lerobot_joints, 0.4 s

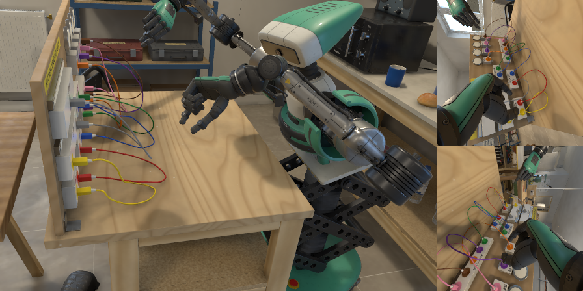R joints 140 54 -81 96 110 -63 -58, 613 -142 251, 74 1 -67, -1 100 0, 18, tips 15 24 124, 15 70 126, 6 43 74, -10 41 64, -22 39 58. L joints 150 80 -93 119 99 -64 -41, 551 268 181, 66 25 -71, -35 94 0, 18, tips 15 -24 124, 15 -70 125, 6 -44 74, -10 -40 66, -22 -39 60. Torso joints 88. Base. Camera 715 1016 569, -26 -83 -50, -96 25 9
{"right_j1.pos": 140.1, "right_j2.pos": 54.1, "right_j3.pos": -80.8, "right_j4.pos": 95.5, "right_j5.pos": 110.2, "right_j6.pos": -62.6, "right_j7.pos": -58.5, "right_grip.pos": 19, "right_thumb_x.pos": 15.0, "right_thumb_y.pos": 23.5, "right_thumb_z.pos": 124.2, "right_index_x.pos": 15.0, "right_index_y.pos": 69.9, "right_index_z.pos": 125.7, "right_middle_x.pos": 6.2, "right_middle_y.pos": 43.3, "right_middle_z.pos": 73.5, "right_ring_x.pos": -9.8, "right_ring_y.pos": 41.0, "right_ring_z.pos": 63.7, "right_little_x.pos": -22.0, "right_little_y.pos": 39.4, "right_little_z.pos": 58.4, "left_j1.pos": 150.2, "left_j2.pos": 79.8, "left_j3.pos": -93.3, "left_j4.pos": 118.5, "left_j5.pos": 98.5, "left_j6.pos": -64.2, "left_j7.pos": -40.9, "left_grip.pos": 19, "left_thumb_x.pos": 15.1, "left_thumb_y.pos": -23.6, "left_thumb_z.pos": 124.0, "left_index_x.pos": 15.4, "left_index_y.pos": -70.4, "left_index_z.pos": 125.3, "left_middle_x.pos": 6.5, "left_middle_y.pos": -43.6, "left_middle_z.pos": 74.3, "left_ring_x.pos": -10.0, "left_ring_y.pos": -40.1, "left_ring_z.pos": 65.8, "left_little_x.pos": -21.6, "left_little_y.pos": -39.0, "left_little_z.pos": 59.7, "t1.pos": 88.1, "forward.pos": 0.0, "left.pos": 0.0, "turn_left.pos": 0.0}

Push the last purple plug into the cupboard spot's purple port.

{"right_j1.pos": 142.0, "right_j2.pos": 57.7, "right_j3.pos": -79.9, "right_j4.pos": 101.7, "right_j5.pos": 110.9, "right_j6.pos": -64.0, "right_j7.pos": -54.7, "right_grip.pos": 19, "right_thumb_x.pos": 14.8, "right_thumb_y.pos": 23.5, "right_thumb_z.pos": 124.2, "right_index_x.pos": 15.4, "right_index_y.pos": 70.0, "right_index_z.pos": 125.3, "right_middle_x.pos": 5.7, "right_middle_y.pos": 43.7, "right_middle_z.pos": 73.6, "right_ring_x.pos": -9.8, "right_ring_y.pos": 40.0, "right_ring_z.pos": 65.7, "right_little_x.pos": -21.8, "right_little_y.pos": 39.5, "right_little_z.pos": 58.8, "left_j1.pos": 150.1, "left_j2.pos": 79.8, "left_j3.pos": -93.4, "left_j4.pos": 118.5, "left_j5.pos": 98.5, "left_j6.pos": -64.1, "left_j7.pos": -40.9, "left_grip.pos": 19, "left_thumb_x.pos": 15.2, "left_thumb_y.pos": -22.9, "left_thumb_z.pos": 124.1, "left_index_x.pos": 15.4, "left_index_y.pos": -70.2, "left_index_z.pos": 125.3, "left_middle_x.pos": 6.5, "left_middle_y.pos": -43.6, "left_middle_z.pos": 74.3, "left_ring_x.pos": -10.1, "left_ring_y.pos": -40.5, "left_ring_z.pos": 65.2, "left_little_x.pos": -21.3, "left_little_y.pos": -39.0, "left_little_z.pos": 59.8, "t1.pos": 88.4, "forward.pos": -0.2, "left.pos": 0.0, "turn_left.pos": 0.0}
